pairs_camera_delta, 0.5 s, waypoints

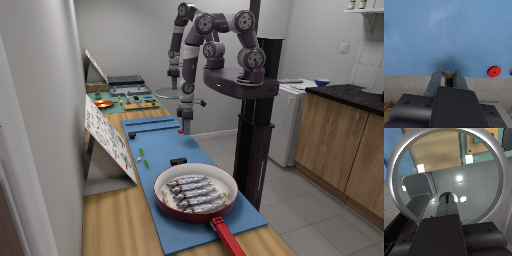R -122 -285 1715, -2 92 39, -37 -37 86, 5. L -30 13 1224, -3 92 40, -22 -40 89, 30. Base. Camera 577, 2 -92 -39

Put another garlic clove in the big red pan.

R: position x=+0 y=-2 z=-1 rotation rx=+0.1 ry=+0.0 rz=+0.1 grip=-5 | L: position x=+67 y=+73 z=-168 rotation rx=-0.7 ry=-4.3 rz=-2.1 grip=-3 | base forward=+0 left=+0 turn_left=+0.0
